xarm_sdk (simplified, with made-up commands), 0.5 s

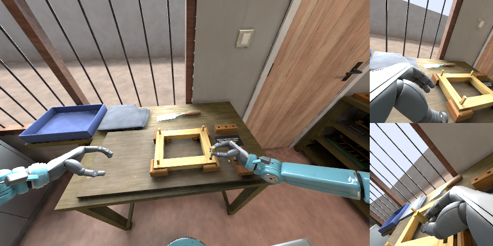R 433 -181 125, 9 99 -11, 99 -10 -3, 5, tips 15 34 125, 22 54 126, 4 55 126. L 407 230 180, -4 -82 -58, -100 5 0, 56, tips 15 -11 124, 21 -82 126, 4 -82 126. Base. Head -9 43. Camera 148 -12 575, 72 -11 -68, -15 -99 0
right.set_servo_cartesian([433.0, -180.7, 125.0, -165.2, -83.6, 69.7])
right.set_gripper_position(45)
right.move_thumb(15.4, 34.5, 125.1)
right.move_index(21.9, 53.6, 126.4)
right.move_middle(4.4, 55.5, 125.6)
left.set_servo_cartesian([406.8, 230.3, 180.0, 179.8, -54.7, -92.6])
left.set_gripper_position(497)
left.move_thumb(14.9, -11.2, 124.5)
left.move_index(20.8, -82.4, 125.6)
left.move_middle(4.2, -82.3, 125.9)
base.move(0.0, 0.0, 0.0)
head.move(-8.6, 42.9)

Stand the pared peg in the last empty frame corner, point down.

right.set_servo_cartesian([433.1, -181.4, 106.6, -157.1, -83.3, 61.7])
right.set_gripper_position(0)
right.move_thumb(18.8, 51.4, 119.9)
right.move_index(20.1, 40.6, 121.2)
right.move_middle(4.5, 50.9, 123.4)
left.set_servo_cartesian([406.9, 230.4, 180.0, 179.8, -54.7, -92.6])
left.move_thumb(14.7, -11.3, 124.5)
left.move_index(20.8, -82.6, 125.6)
left.move_middle(3.7, -82.9, 125.8)
base.move(0.1, -0.1, 0.0)
